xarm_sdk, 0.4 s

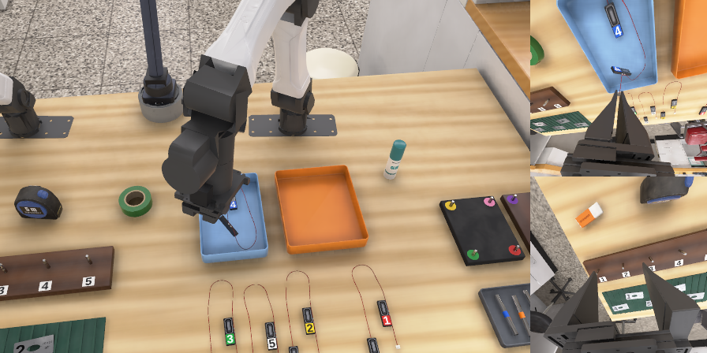R 399 -295 921, -6 -2 -100, -3 100 -2, 75. L 357 159 898, 18 -8 -98, 41 91 0, 6. Camera 834 208 1566, -63 3 -77, 2 100 1
right.set_servo_cartesian([399.2, -295.4, 920.8, -178.7, -3.2, -178.5])
right.set_gripper_position(850)
left.set_servo_cartesian([357.2, 158.5, 898.2, 180.0, 11.6, 155.6])
left.set_gripper_position(67)

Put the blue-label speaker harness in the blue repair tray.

right.set_servo_cartesian([399.3, -295.3, 920.8, -178.7, -3.2, -178.5])
left.set_servo_cartesian([312.6, 145.8, 846.7, 180.0, 3.6, 149.8])
left.set_gripper_position(31)
